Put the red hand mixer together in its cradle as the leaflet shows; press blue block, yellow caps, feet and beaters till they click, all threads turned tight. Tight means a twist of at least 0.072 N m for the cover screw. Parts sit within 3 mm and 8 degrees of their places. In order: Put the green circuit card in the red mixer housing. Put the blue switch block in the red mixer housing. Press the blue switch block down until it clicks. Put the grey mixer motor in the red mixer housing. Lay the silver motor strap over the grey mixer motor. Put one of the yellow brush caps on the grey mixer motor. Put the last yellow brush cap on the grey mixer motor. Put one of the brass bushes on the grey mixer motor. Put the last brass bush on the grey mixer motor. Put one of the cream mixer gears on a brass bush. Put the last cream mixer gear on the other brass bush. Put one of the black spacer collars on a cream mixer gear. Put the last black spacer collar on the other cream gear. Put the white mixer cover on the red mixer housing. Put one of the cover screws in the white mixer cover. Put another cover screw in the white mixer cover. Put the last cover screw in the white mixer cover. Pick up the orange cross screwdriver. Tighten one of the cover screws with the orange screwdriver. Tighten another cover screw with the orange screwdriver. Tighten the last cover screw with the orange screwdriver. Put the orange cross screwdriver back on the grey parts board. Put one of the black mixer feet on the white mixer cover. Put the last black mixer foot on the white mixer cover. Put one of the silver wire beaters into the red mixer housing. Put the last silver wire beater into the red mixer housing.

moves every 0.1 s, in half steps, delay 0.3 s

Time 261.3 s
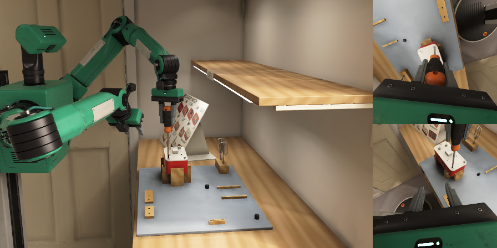C512 R451584603519565574597501475046e412554474 L480580630500600500409500541033e430494703

L498508504500548500500e519518509
L498508504500592500500e531534522
L500508503501614502500e536546530
L501508504500614503500e536550530
L501508504500596503500e530542525
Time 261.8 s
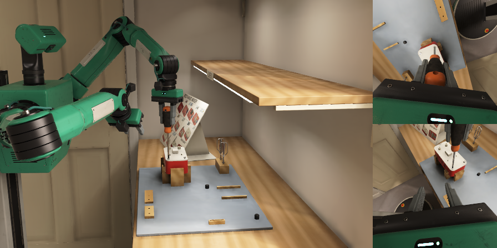C512 R450584603519565574597500474046e412554474 L480580630501600500421501562033e432497705

L498508504498580501500e524534517
L498508504500570500500
L497508502500568500500
L498508504501570502500
L500508503501570502500
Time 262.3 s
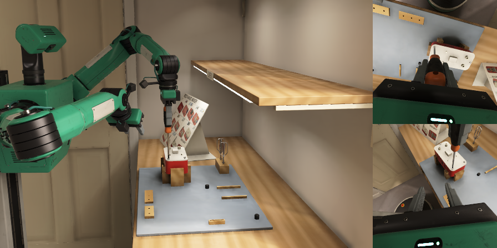C512 R450584603519565574597500475046e412554474 L480580630501600500499500600033e439506711

L498508504500568503500
L498508504500568500500
L498508504500568500500e515526507
L500508503501570502500e515524504
L500508503501570502500e515526504
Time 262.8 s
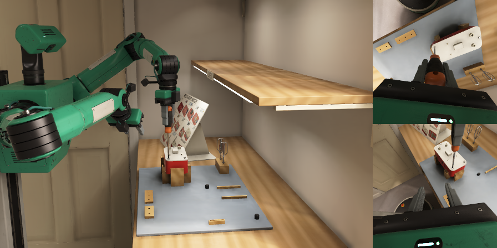C512 R450584603519565574597501474046e412554474 L480580630501600500558500581033e443513714

L500508503500568500500e513526505
L498508504500568500500e513528505
L498508504500568500500e513526505
L500508503501568502500e514526502
L500506503501570502500e514526502
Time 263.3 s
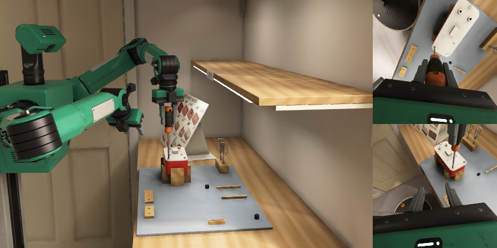C512 R450584603519565574597500475046e412554474 L480580630501600500595499531033e446519716

L498506501500570500500
L497506502500566500500
L498498504500486500500
hold
hold
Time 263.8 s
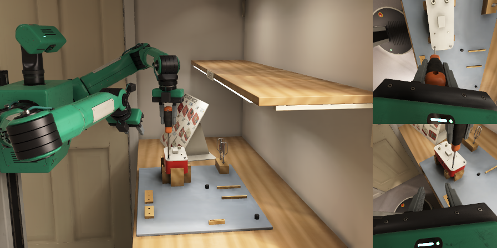C512 R450584603519565574597500475046e412554474 L480580630500600500595500469033e448524717

hold
hold
L498500501500514500500
L498500501500526500500e505506497
L498500501500532500500
